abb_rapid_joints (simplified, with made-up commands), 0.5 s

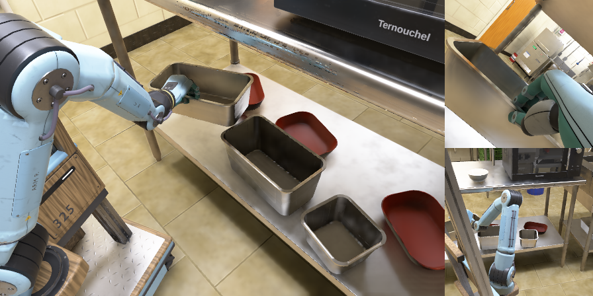R joints -31 27 54 132 -4 -35 -28, 376 527 279, 4 54 -84, -15 84 53, 0, tips 16 42 124, 21 55 126, 4 53 125, -13 52 122, -26 49 109. Torso joints 146. Camera 871 -132 866, -36 61 -71, 90 42 -10
MoveAbsJ [-30.9,27.1,54.5,131.8,-4.2,-35.0,-27.8], v10, fine, tool0;
g_MoveTo 0.0;
Set_thumb [16.0,42.1,124.0];
Set_index [21.4,55.1,126.4];
Set_middle [3.5,53.3,124.9];
Set_ring [-12.6,51.9,121.9];
Set_little [-25.9,49.4,108.7];
Set_torso [146.2];

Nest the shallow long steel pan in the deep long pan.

MoveAbsJ [-16.6,24.7,55.1,128.5,-8.9,-31.3,-20.7], v300, fine, tool0;
g_MoveTo 0.4;
Set_thumb [17.6,77.1,105.0];
Set_index [18.4,27.1,111.4];
Set_middle [4.1,46.2,120.9];
Set_ring [-11.5,46.1,119.2];
Set_little [-26.3,50.7,109.1];
